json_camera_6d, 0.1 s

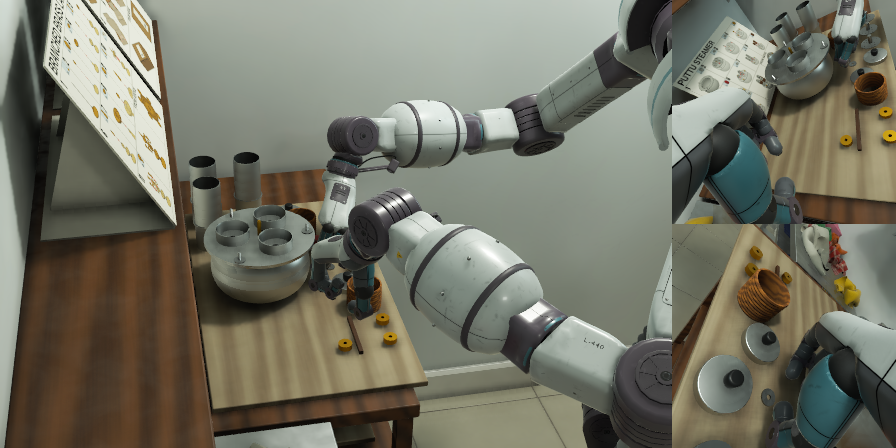R -20 66 2073, -26 81 53, -14 51 -85, 17, tips 24 32 133, 25 85 135, 8 54 93. L 9 133 1645, -1 85 52, 66 39 -64, 18, tips 24 -32 133, 25 -85 135, 9 -55 93. Base. Camera 1174, 1 -85 -52
{"right": {"position": [-0.020, 0.066, 2.073], "rotation": [0.955, 0.295, 0.017, -0.144, 0.515, -0.845], "gripper": 0.017, "thumb": [0.024, 0.032, 0.133], "index": [0.025, 0.085, 0.135], "middle": [0.008, 0.054, 0.093]}, "left": {"position": [0.009, 0.133, 1.645], "rotation": [0.750, -0.338, 0.568, 0.661, 0.394, -0.639], "gripper": 0.018, "thumb": [0.024, -0.032, 0.133], "index": [0.025, -0.085, 0.135], "middle": [0.009, -0.055, 0.093]}, "base": [0.000, 0.000, 0.000]}

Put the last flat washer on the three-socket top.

{"right": {"position": [-0.019, 0.068, 2.075], "rotation": [0.955, 0.295, 0.016, -0.145, 0.514, -0.845], "gripper": 0.017, "thumb": [0.024, 0.032, 0.133], "index": [0.025, 0.084, 0.135], "middle": [0.008, 0.054, 0.093]}, "left": {"position": [0.009, 0.133, 1.645], "rotation": [0.750, -0.338, 0.568, 0.661, 0.394, -0.639], "gripper": 0.018, "thumb": [0.024, -0.032, 0.134], "index": [0.025, -0.086, 0.135], "middle": [0.009, -0.055, 0.093]}, "base": [0.000, 0.000, 0.000]}
